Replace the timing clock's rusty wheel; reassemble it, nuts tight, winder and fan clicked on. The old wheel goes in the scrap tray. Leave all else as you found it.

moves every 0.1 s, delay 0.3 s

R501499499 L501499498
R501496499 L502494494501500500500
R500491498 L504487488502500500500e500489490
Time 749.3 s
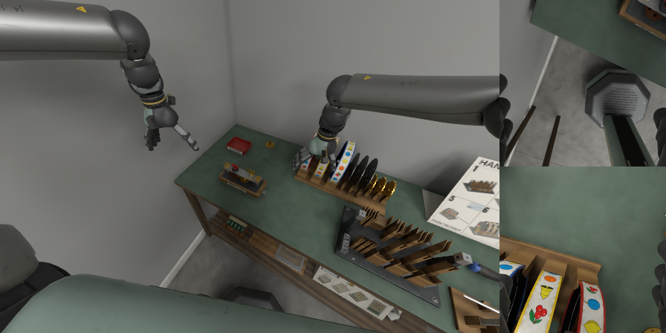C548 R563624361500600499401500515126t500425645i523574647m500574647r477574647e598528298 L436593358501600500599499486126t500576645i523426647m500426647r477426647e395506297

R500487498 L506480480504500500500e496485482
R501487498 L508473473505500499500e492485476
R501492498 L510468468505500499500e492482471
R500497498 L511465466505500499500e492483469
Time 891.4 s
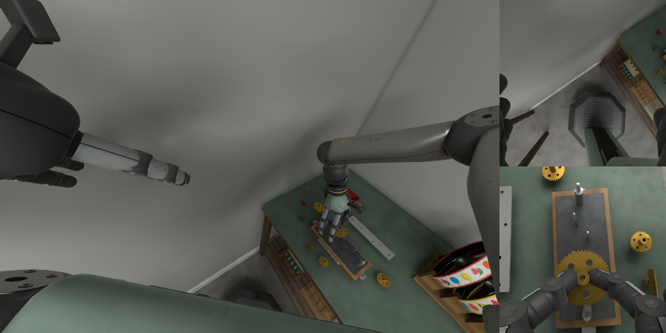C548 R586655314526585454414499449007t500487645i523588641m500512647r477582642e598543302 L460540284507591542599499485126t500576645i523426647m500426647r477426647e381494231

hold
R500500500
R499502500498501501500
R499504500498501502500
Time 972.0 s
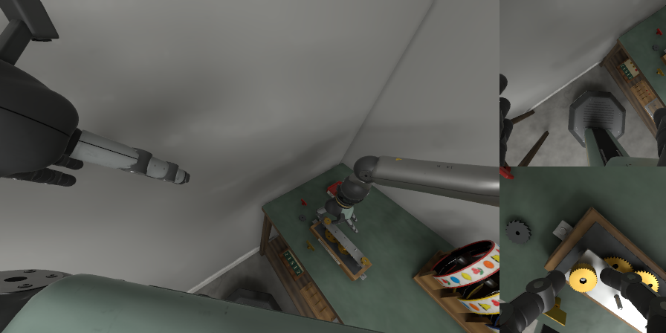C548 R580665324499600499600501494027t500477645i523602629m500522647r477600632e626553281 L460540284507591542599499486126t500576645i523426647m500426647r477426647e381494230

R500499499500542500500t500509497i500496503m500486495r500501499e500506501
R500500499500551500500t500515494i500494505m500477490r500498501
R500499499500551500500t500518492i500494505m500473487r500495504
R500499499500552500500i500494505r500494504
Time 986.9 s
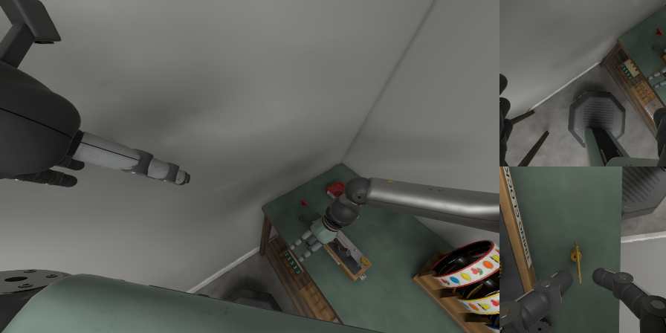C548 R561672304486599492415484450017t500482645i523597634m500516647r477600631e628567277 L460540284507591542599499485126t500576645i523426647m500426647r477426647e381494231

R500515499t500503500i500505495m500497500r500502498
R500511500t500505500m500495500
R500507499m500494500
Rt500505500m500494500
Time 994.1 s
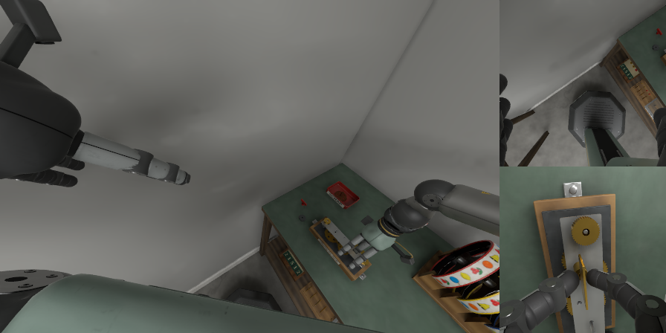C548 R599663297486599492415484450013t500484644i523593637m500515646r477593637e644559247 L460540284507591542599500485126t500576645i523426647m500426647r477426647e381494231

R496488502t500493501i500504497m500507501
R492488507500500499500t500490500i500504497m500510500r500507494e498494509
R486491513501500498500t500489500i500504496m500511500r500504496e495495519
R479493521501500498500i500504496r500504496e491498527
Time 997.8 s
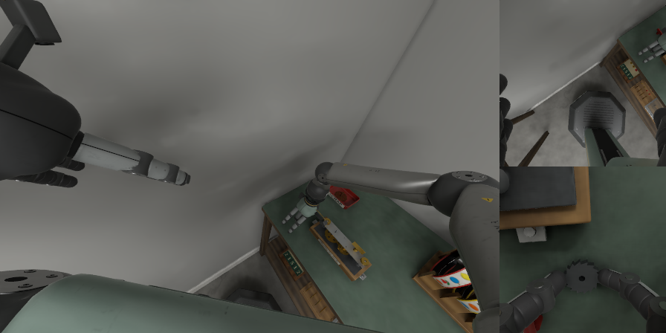C548 R561684336499600500414499449028t500476644i523597634m500521646r477596634e609573294 L460541284507591542599499485126t500576645i523426647m500426647r477426647e381494230

R514459486
R521459480i500495503r500495503
R528464474
R532471471r500495503
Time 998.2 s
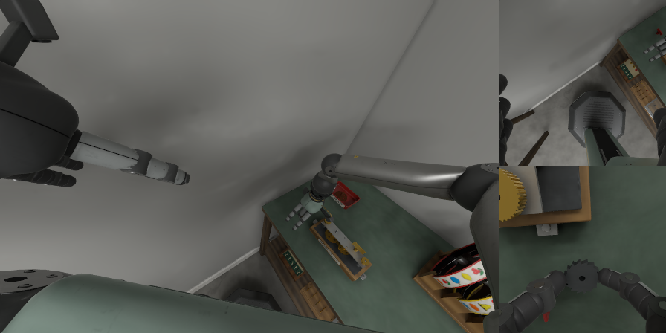C548 R564669333499600500414499449028t500476644i523589640m500521646r477589639e616563291 L460540284507591542599499485126t500576645i523426647m500426647r477426647e381494230

R531480471i500497501r500496502
R529488473
R524497477i500497502r500497501
R518504482i500495502r500497501
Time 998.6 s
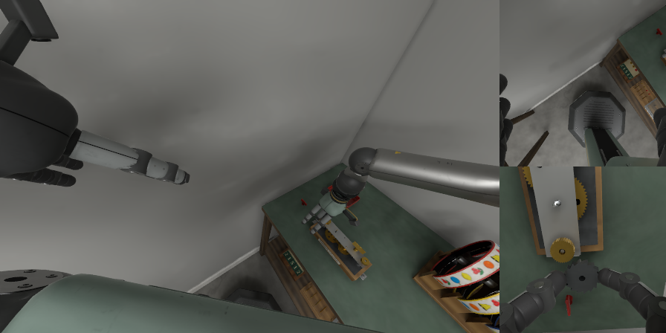C548 R577657322499600501414499449028t500476644i523585642m500521646r477585642e629556277 L460540284507591542599499485126t500576645i523426647m500426647r477426647e381494231

R511509488
R506511494i500498501r500496502
R502508497i500498501
hold
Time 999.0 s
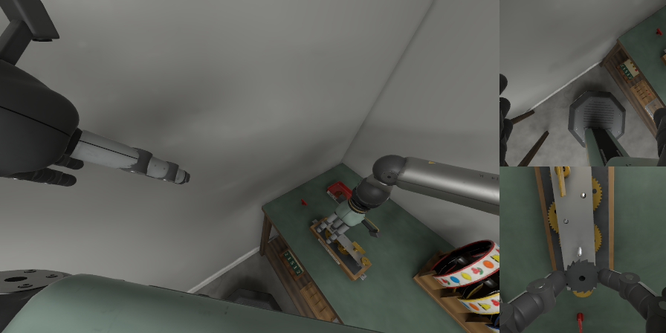C548 R585658314499600500414499449028t500476644i523580644m500521646r477581644e635557268 L460540284507591542599499485126t500576645i523426647m500426647r477426647e381494231

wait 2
R499500499
R499502499e498499503
R499504499e498500503
R500504500e498501503
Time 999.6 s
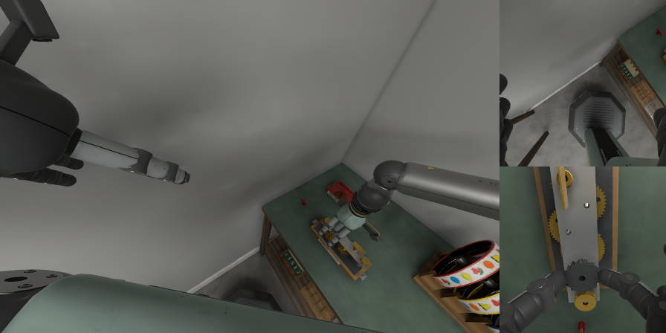C548 R586660314499600500414499449028t500476644i523578645m500521646r477578645e635558268 L460540284507591542599499485126t500576645i523426647m500426647r477426647e381493231

R500503499
R499502499
R499502499
hold
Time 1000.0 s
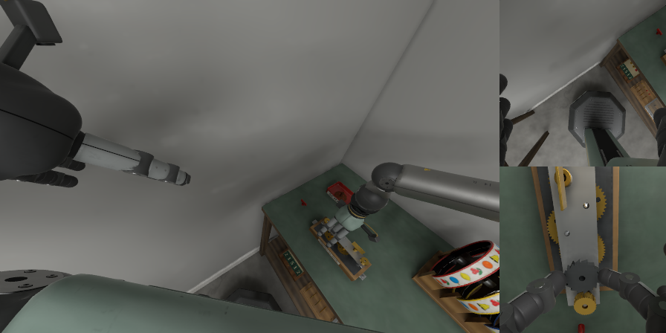C548 R586662314499600500414499449028t500476644i523578645m500521646r477578645e635558268 L460540284507591542599499485126t500576645i523426647m500426647r477426647e381494231

hold
R500503499
R500507499t500506499m500491498
R500508499t500502499m500497499
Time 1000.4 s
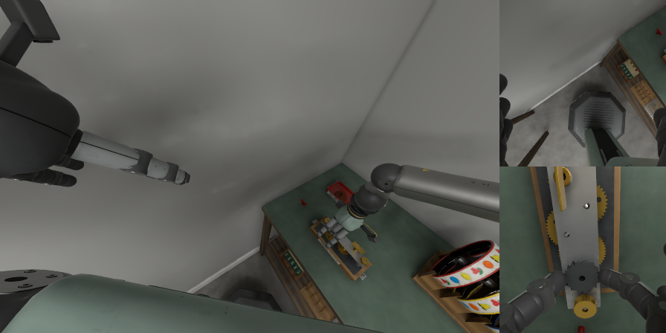C548 R586663314499600500414499449028t500476644i523578645m500521646r477578645e635558269 L460540284507591542599499485126t500576645i523426647m500426647r477426647e381494231

R500505499t500499500m500501500
R499502499
Rt500499500
Rt500499500m500501500
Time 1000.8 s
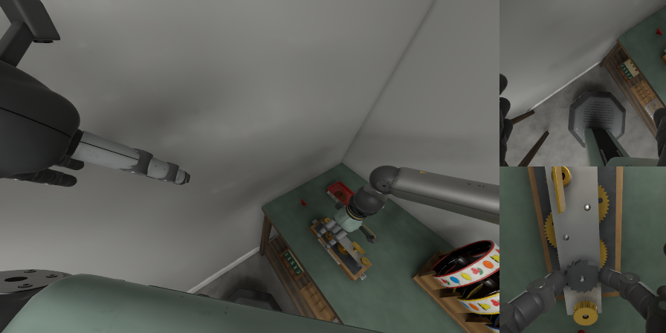C548 R586666314499600500414499449029t500476645i523578645m500522646r477578645e634560269 L460540284507591542599499485126t500576645i523426647m500426647r477426647e381494231

Rt500497500m500503500
Rt500493500i500508496m500507500r500508496
Rt500494500i500514492m500506500r500514492
Rt500496500i500514492r500517489
R500498499i500513491r500516490
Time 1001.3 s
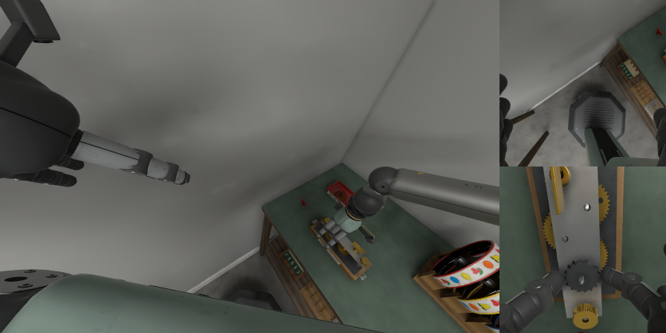C548 R586666314499600500414499449034t500473645i523578645m500525646r477578645e634560269 L460540284507591542599499485126t500576645i523426647m500426647r477426647e381494231

R499491500i500512491r500511492
R498483503t500501500i500511492m500498500r500509493
R494483510499500501500t500505500m500495500
R490488519t500508500m500491500
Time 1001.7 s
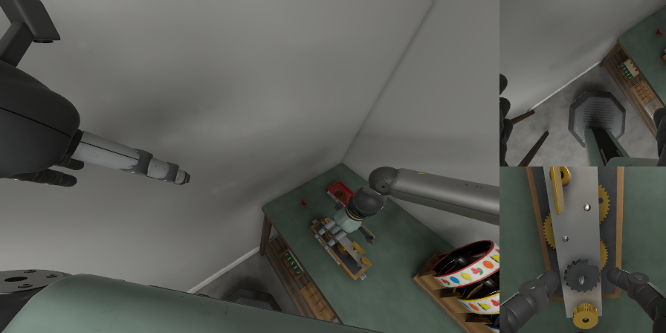C548 R586666314499600500414499449043t500469645i523593636m500530646r477596634e634559269 L460540284507591542599499485126t500576645i523426647m500426647r477426647e381494231

R485495529498500502500t500511500m500489500
R482501538498500502500t500502499i500499501m500496499r500500501
R479507544499500503500t500506499i500496503m500491498r500496504e470503538
R477510546499500503500t500501500i500500499m500499500r500500499
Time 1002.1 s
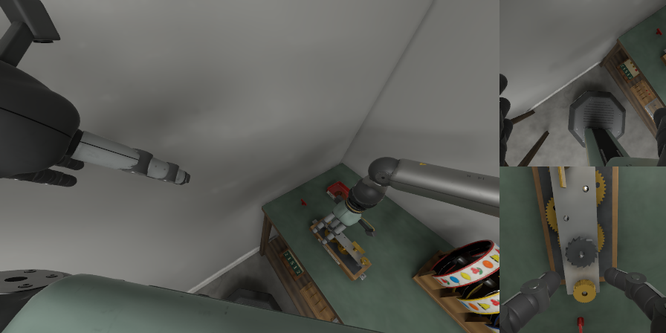C548 R583660320498600499414497449033t500473645i523603629m500524646r477602629e630558275 L460540284507591542599500485126t500576645i523426647m500426647r477426647e381494231

R478512543499500503500t500503501i500501499m500498501r500500499
R480514539499500502500t500499501m500502501
R484513533499500502500t500503500i500500501m500495499r500502498
R487513527t500501500i500500501m500499500r500504496
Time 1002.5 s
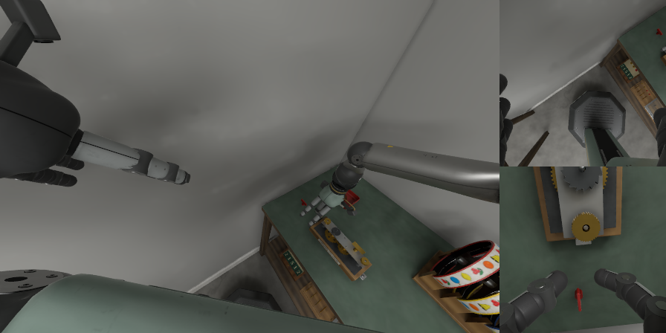C548 R574664339493600496414492449022t500478644i523600631m500518646r477600632e616560290 L460540284507591542599500486126t500576645i523426647m500426647r477426647e381494230

R491513519500500501500t500502500m500498500r500504496
R494512512t500505499i500499501m500495499r500503498
R498506505501500501500t500501500i500501499m500499500r500504496
Rt500501500m500502500
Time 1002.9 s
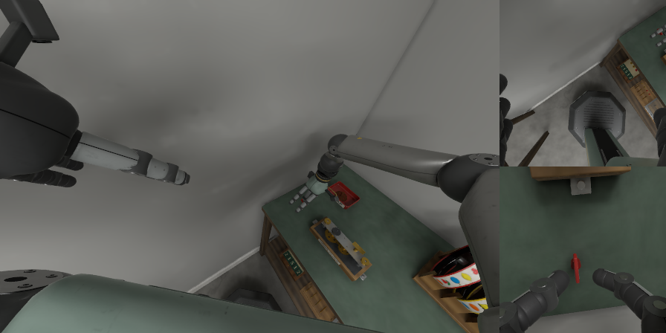C548 R567670353490599494414489449019t500479645i523602630m500516646r477598633e604565299 L460540284507591542599499485126t500576645i523426647m500426647r477426647e381494230

Rm500504501
Ri500502498
hold
hold
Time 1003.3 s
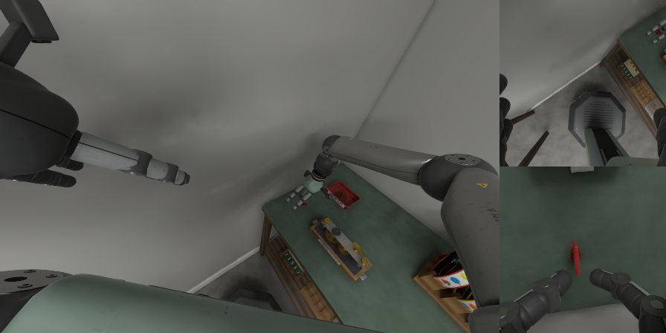C548 R566672355489599494415488449016t500481645i523601631m500515646r477601630e602567300 L460540284507591542599499485126t500576645i523426647m500426647r477426647e381494230

R501506499
R502513499
R502517499
R500515500t500501500i500502498m500498500
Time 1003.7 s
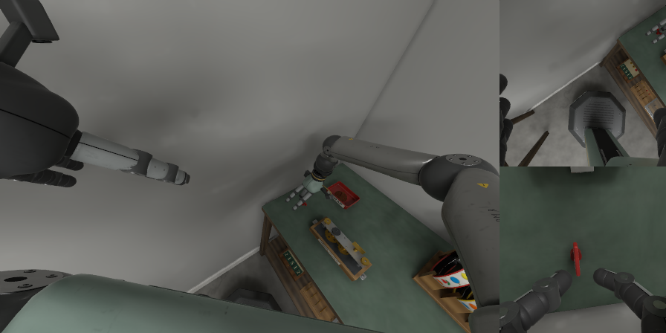C548 R566673355489599494415488449018t500481645i523601631m500517647r477602629e602567300 L460540284507591542599499485126t500576645i523426647m500426647r477426647e381494230

R500512499t500504500m500495500
R500508499
Rt500504500i500502498m500495500
Rt500504500m500495500
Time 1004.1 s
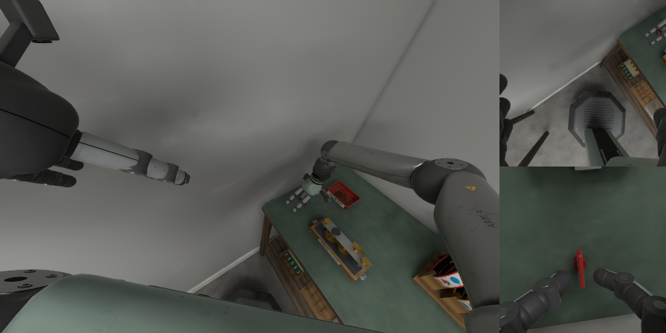C548 R566680355489599494415488449018t500481645i523601631m500517647r477602629e600571300 L460540284507591542599499485126t500576645i523426647m500426647r477426647e381494230

Rt500504500m500495500
Rt500504500m500495500
Rt500504500m500495500
Rt500504500m500495500
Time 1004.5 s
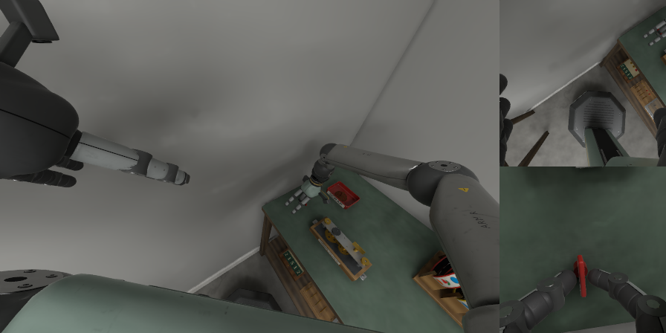C548 R566681355489599494415488449007t500486645i523600632m500511647r477602629e599572300 L460540284507591542599499485126t500576645i523426647m500426647r477426647e381494230

Rt500506497i500502498m500489495r500499501
Rt500519490i500499500m500471481r500497503
R501500498t500530480i500497503m500457464r500495504
Rt500532478i500495504m500455460r500494505
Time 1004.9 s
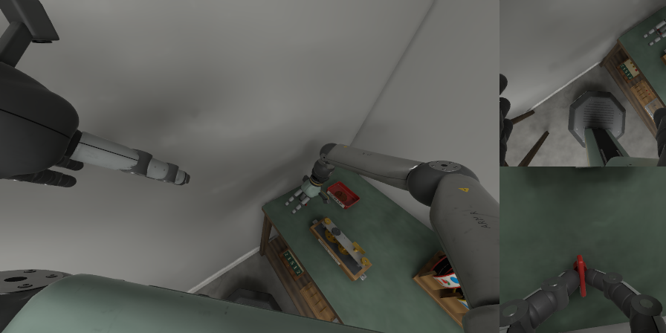C548 R566681355489599494415488449001t500489645i523600632m500508647r477602629e599572300 L460540284507591542599499485126t500576645i523426647m500426647r477426647e381494230

Rt500532478i500495504r500494505
Ri500494504m500455461r500494505
Rt500531479r500493505
Ri500496503r500493504
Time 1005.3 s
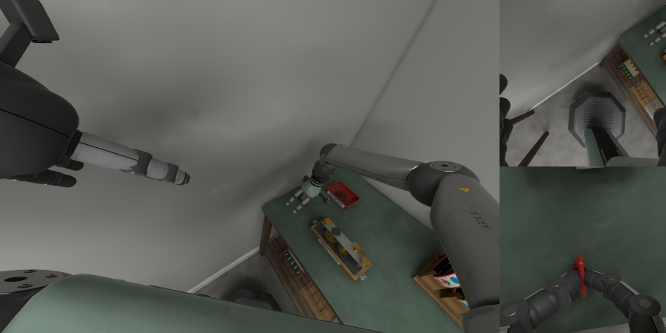C548 R566681355489599494415488449000t500491643i523595636m500506646r477597634e600572300 L460540284507591542599499485126t500576645i523426647m500426647r477426647e381494230

R500495498i500495503m500454460r500493504
R501488497r500493504
R504482493i500498501r500493504
R507477485i500498501r500493504
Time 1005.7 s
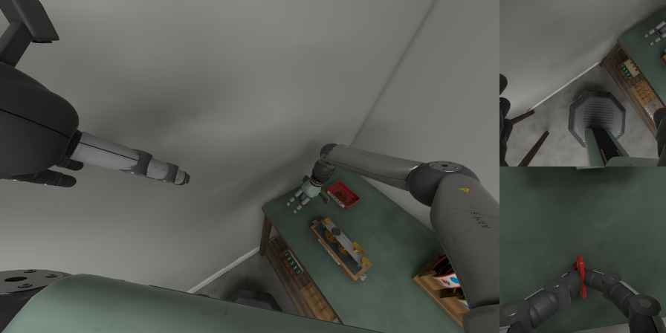C548 R566681355489599494415488449000t500491643i523589640m500506646r477588639e600571300 L460540284507591542599499485126t500576645i523426647m500426647r477426647e381494230

R511473476i500497501r500493503
R515470468e534479479
R518468462i500497502
R519470459i500496502r500499501
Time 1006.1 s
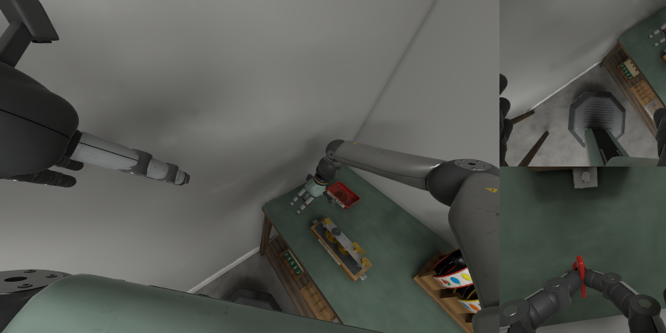C548 R569672349489599494415488449000t500491643i523585642m500506646r477581644e609566295 L460540284507591542599499485126t500576645i523426647m500426647r477426647e381494230

R520472459
R519475459499500500500t500531480i500498501
R517480461i500499500
R515486466
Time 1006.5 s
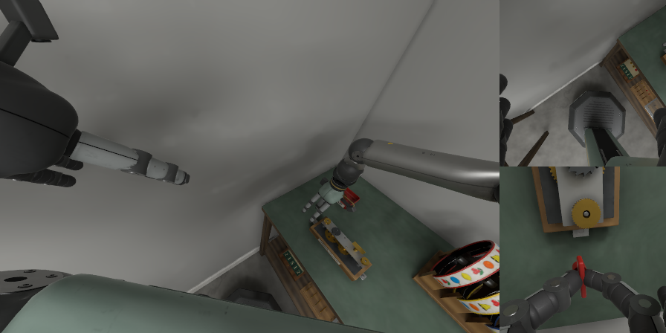C548 R577659333489599495415488449000t500491643i523580644m500506646r477578645e625558282 L460540284507591542599499485126t500576645i523426647m500426647r477426647e381494230

R513493472
R510499477i500498501
R507505484
R503511492
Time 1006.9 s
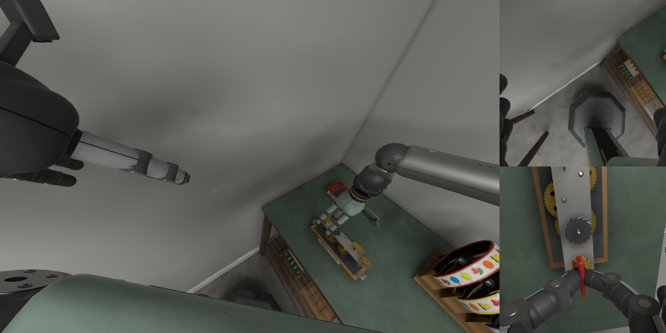C548 R584653318490599494414488449000t500491643i523579645m500506646r477578645e635555268 L460540284507591542599499485126t500576645i523426647m500426647r477426647e381494231

R501510497
R500505498
hold
hold
